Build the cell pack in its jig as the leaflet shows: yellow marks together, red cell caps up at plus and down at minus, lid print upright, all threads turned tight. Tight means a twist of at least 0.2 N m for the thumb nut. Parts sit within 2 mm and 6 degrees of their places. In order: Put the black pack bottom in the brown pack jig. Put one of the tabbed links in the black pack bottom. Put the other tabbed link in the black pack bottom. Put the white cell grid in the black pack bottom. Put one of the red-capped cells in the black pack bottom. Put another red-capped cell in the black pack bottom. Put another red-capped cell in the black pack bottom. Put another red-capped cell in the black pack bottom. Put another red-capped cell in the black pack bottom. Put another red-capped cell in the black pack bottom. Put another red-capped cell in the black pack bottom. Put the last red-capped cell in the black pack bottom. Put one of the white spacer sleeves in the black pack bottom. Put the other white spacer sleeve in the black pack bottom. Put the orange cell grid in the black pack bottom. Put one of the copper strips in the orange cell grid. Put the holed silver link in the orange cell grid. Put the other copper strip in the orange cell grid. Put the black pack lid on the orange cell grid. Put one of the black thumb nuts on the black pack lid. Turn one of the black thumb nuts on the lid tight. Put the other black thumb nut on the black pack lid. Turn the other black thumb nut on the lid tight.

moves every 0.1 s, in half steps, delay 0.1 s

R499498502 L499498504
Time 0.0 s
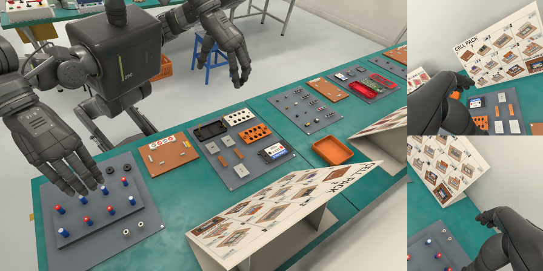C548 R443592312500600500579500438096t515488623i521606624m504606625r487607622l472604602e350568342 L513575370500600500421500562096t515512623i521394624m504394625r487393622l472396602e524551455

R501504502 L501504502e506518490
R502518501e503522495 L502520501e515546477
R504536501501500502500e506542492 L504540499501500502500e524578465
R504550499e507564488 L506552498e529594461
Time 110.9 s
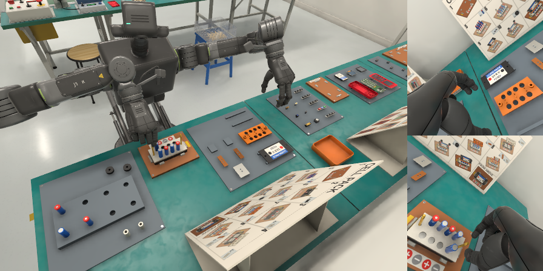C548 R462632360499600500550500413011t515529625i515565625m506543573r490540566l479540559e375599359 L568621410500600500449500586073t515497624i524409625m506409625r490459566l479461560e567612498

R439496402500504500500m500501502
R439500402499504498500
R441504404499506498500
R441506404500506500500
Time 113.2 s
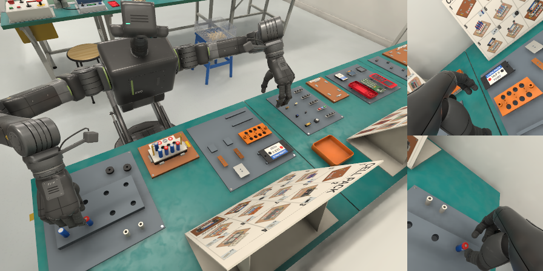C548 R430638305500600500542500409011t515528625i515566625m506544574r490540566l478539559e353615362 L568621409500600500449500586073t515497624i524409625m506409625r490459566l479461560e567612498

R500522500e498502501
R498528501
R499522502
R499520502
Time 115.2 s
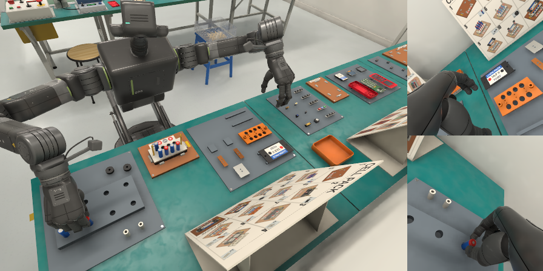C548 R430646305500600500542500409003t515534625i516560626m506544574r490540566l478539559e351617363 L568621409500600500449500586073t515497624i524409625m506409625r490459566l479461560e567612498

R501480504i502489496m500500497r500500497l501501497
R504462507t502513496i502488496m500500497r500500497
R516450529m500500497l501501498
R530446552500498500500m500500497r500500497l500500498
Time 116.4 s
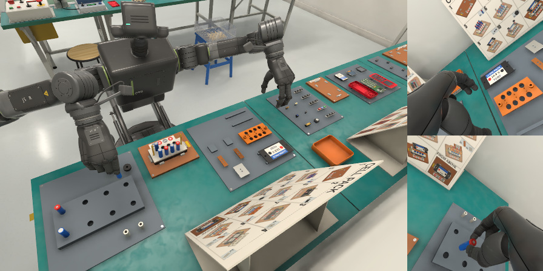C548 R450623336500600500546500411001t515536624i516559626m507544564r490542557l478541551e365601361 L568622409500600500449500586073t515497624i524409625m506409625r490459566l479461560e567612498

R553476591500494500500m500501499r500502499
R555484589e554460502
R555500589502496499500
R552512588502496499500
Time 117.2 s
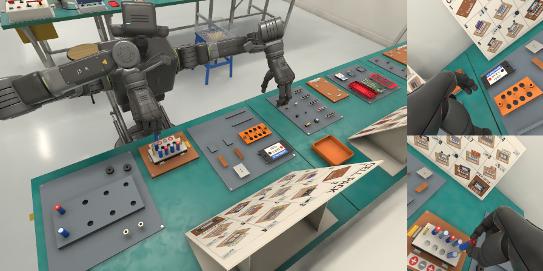C548 R470628369500600500550500414002t515536624i516559626m507545562r490543555l478541551e386593360 L569622409500600500449500586073t515497624i524409625m506409625r490459566l479461560e567612498

R503556512
R499540504
R499522502
hold
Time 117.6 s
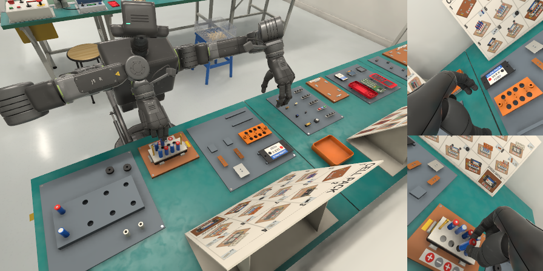C548 R472638371500600500551500414002t515536624i516559626m507545562r490543555l478541551e387596359 L568621409500600500449500586073t515497624i524409625m506409625r490459566l479461560e567612498

hold
hold
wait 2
R496498499
hold
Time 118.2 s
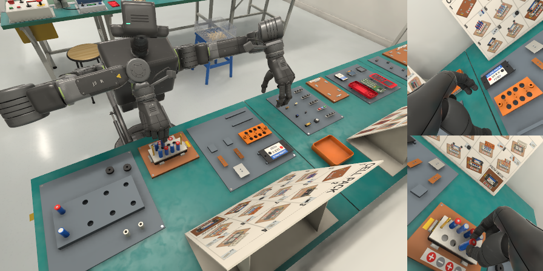C548 R472639371500600500551500414002t515536624i516559626m507545562r490543555l478541551e387596359 L568622409500600500449500586073t515497624i524409625m506409625r490459566l479461560e567612498

R496498499t503512496
hold
hold
hold
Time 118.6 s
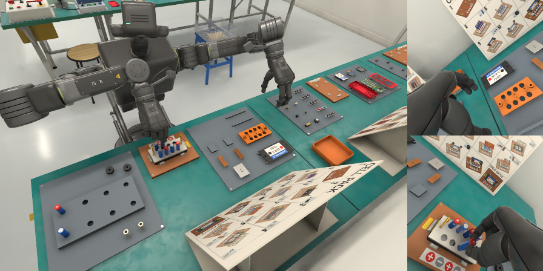C548 R472639371500600500551500414002t516536624i516559626m507545562r490543555l478541551e387596358 L568622409500600500449500586073t515497624i524409625m506409625r490459566l479461560e567612498

R497500503497500497500
R495504505493500496500
R495506503
R496506499
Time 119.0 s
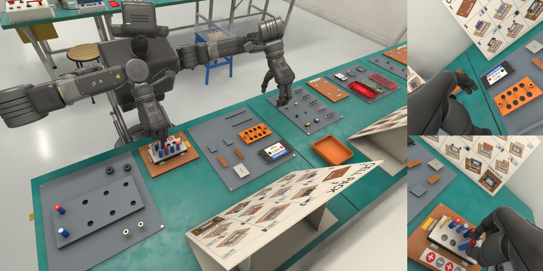C548 R471640371502600497551496414002t516536624i516559626m507545562r490543555l478541551e387596358 L568621409500600500449500586073t515497624i524409625m506409625r490459566l479461560e567612498

R497506497
R498506499
hold
hold
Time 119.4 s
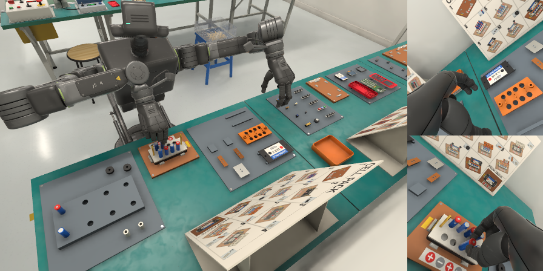C548 R471641371502600497551496414002t516536624i516559626m507545562r490543555l478541551e387597358 L568622409500600500449500586073t515497624i524409625m506409625r490459566l479461560e567612498

hold
R498506501
R499512502
R499512502
R498506501
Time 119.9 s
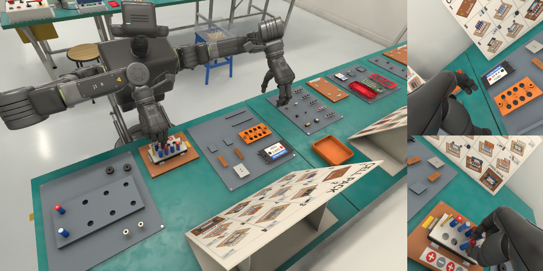C548 R471643371502600497551496414002t516536624i516559626m507545562r490543555l478541551e387598358 L568622409500600500449500586073t515497624i524409625m506409625r490459566l479461560e567612498

hold
R496500501
hold
hold
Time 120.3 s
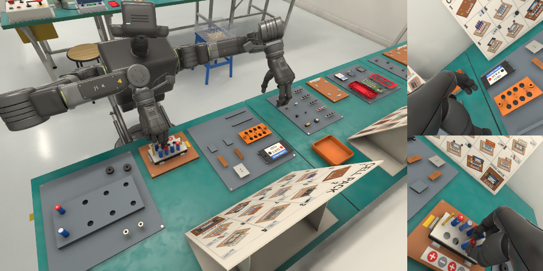C548 R471644371502600497551496414002t516536624i516559626m507545562r490543555l478541551e387598358 L568621409500600500449500586073t515497624i524409625m506409625r490459566l479461560e567612498

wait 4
Rt501512497
hold
Rt501506498i501494498
Rt500500499i500499500
Rt500499500i500501500
Rt500499500i500502500
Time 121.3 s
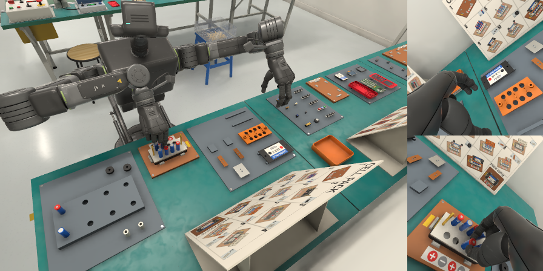C548 R471644371502600497551496414004t516534624i516560626m507545562r490543555l478541551e387598358 L568622409500600500449500586073t515497624i524409625m506409625r490459566l479461560e567612498

Rt501498500i500502500
Rt500498500i499503500
Rt500496500i499503500
Rm500500502r500499502l500499501
hold
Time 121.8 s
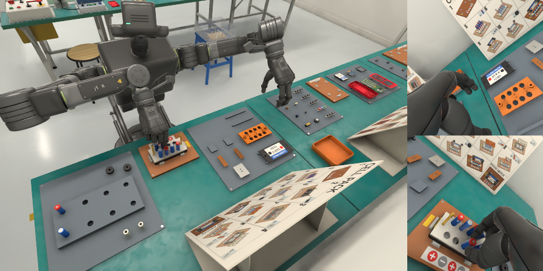C548 R471644371502600497551496414008t516531624i515564626m507545562r490543555l478541551e387598358 L568622409500600500449500586073t515497624i524409625m506409625r490459566l479461560e567612498

Rl500500501
R498488501m500499501l501500501
R498472501m500499501
R491452490m500500502r500500502l501499503
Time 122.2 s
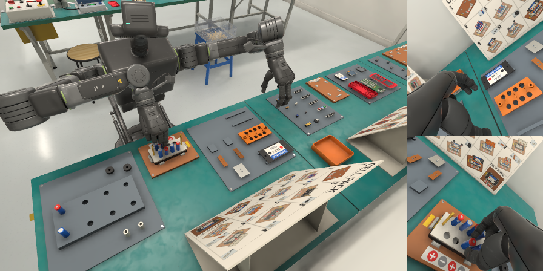C548 R471643371502600497551496414011t516529624i515565626m507545564r490543557l478541552e387598358 L568622409500600500449500586073t515497624i524409625m506409625r490459566l479461560e567612498

R479440475499502498500t499500500m500501504l500499504
R461444453500506500500m500500505r500497504l500499503e448494508
R447460431500508500500r500498504e438508506
R437476417500510500500r500500502l500500502e431520506
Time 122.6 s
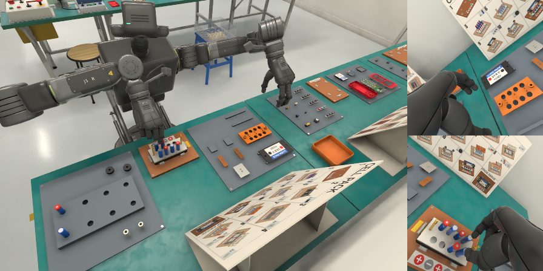C548 R466632364502600497548496413011t515529624i515565626m507545569r490541561l478539556e378596359 L568621409500600500449500586073t515497624i524409625m506409625r490459566l479461560e567612498

R434488414502510499500t500499500m499500502r500500502e431528506
R434492414502510501500r500500502e434528507
R434496414501510502500m500500502l501500502e440526510
R434502414500510500500m500500502r500500502
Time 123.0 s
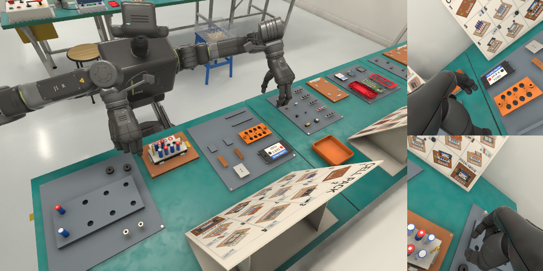C548 R455630349501600498543497410011t515529624i515565626m506544571r491540564l478539557e367601360 L568621409500600500449500586073t515497624i524409625m506409625r490459566l479461560e567612498

R436504414500510500500m500500502
R436506414500510500500m500500502l500500501
R436508416500510500500
R434510414500510500500
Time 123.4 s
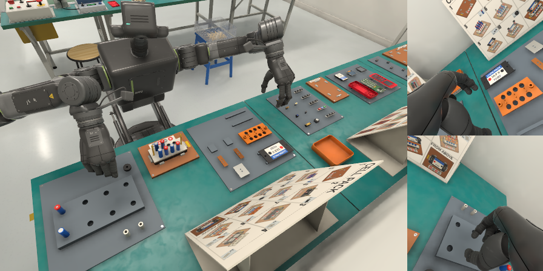C548 R441631330501600498536498407011t515528624i515565626m506544573r491540565l479539559e355608363 L568621409500600500449500586073t515497624i524409625m506409625r490459566l479461560e567612498

R436510416501510502500e473518509
R436512416501510502500e481512507
R437512417500512500500e483512507
R440516423500510500500
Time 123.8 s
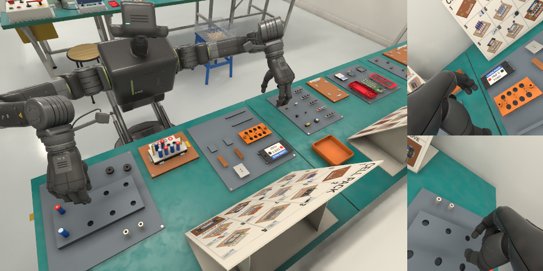C548 R430633314500600500531500405011t515528624i515565626m506544574r491540566l479539560e351611364 L568621409500600500449500586073t515497624i524409625m506409625r490459566l479461560e567612498

R449514431500508500500
R458514445500506500500
R471512460498506501500
R482508478498504501500
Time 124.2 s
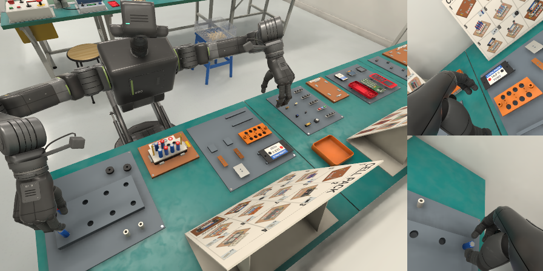C548 R419637299500600501525501403011t515528624i515565626m506544574r491540566l479539560e350614364 L568621409500600500449500586073t515497624i524409625m506409625r490459566l479461560e567612498

R492502492
hold
hold
hold
hold
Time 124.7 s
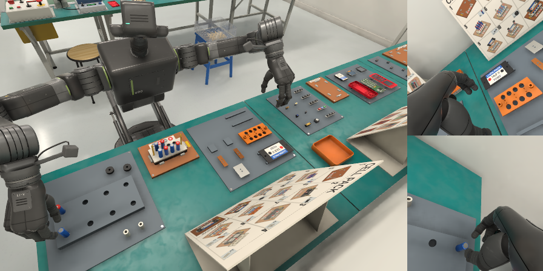C548 R417638297500600500523500403011t515528624i515565626m506544574r491540566l479539560e349614364 L568621409500600500449500586073t515497624i524409625m506409625r490459566l479461560e567612498

hold
R501498504
hold
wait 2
R498510501
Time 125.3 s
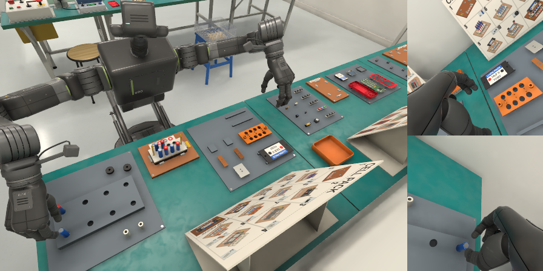C548 R417638297500600500523500403011t515528624i515565626m506544574r491540566l479539560e349614364 L568621409500600500449500586073t515497624i524409625m506409625r490459566l479461560e567612498

R498522501
R498526501
R499522502
R499518502
